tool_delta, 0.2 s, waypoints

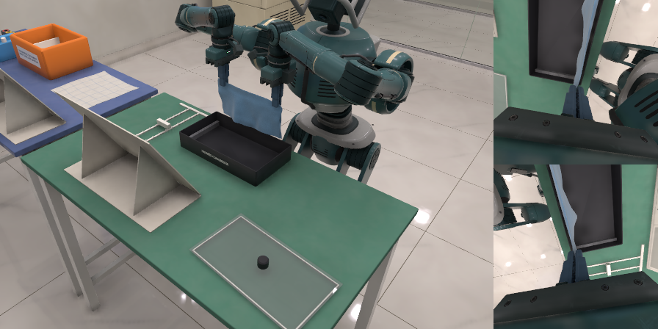R -70 590 1230, 1 100 -1, -64 0 -76, 2. L 95 592 1094, 0 100 -1, 66 1 75, 3. Base. Camera 1649, 1 60 80, 100 -1 0

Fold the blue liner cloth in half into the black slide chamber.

R494499500500499500499 L504501501500500500497 B500500500
